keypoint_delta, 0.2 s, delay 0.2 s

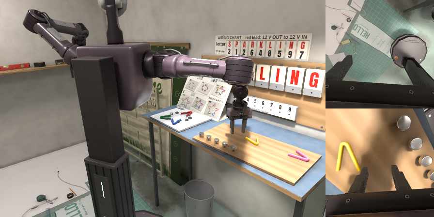R 352 497 1004, -1 100 0, -99 -1 -10, 47. L -530 239 1438, 0 100 0, 92 0 -40, 110. Base. Camera 571, -2 33 94, 100 5 0

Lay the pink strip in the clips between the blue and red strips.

R579500432501500506503500493 L500500500500500500500500500 B500500500
